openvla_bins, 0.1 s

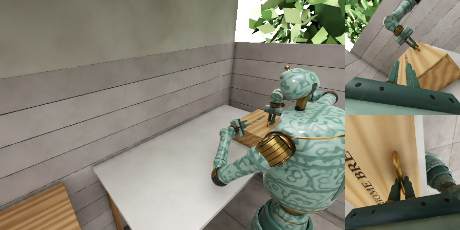R 731 57 1336, -7 94 33, 61 30 -73, 12. L 501 57 1223, 79 -29 54, 33 94 2, 19. Base. Camera 827, -5 -90 -44

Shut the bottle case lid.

128 128 128 128 128 128 120 124 125 122 128 128 128 137 128 128 128
